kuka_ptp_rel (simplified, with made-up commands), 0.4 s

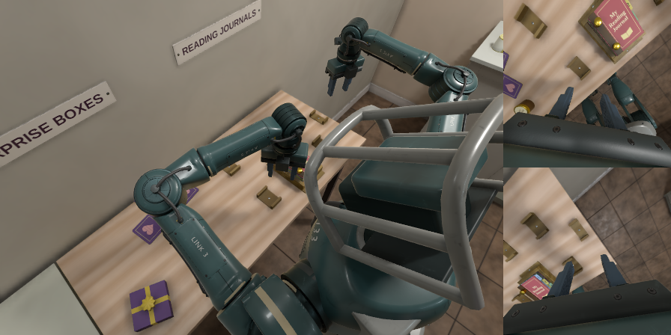R joints 116 64 -107 82 -80 99 -149, 478 -430 178, 0 -2 -100, -24 -97 2, 51. L joints 105 9 -83 106 -73 94 -130, 327 -41 181, 1 -1 -100, -75 -67 0, 50. Torso joints 300. Base. Camera 33 274 822, 46 -34 -82, -60 -80 -1

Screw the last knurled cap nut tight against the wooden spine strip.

R: PTP_REL {A1 0.06, A2 -0.02, A3 0.03, A4 -0.04, A5 0.02, A6 0.09, A7 -0.01}
L: PTP_REL {A1 0.92, A2 1.33, A3 -0.12, A4 1.29, A5 1.03, A6 -0.25, A7 -0.01}
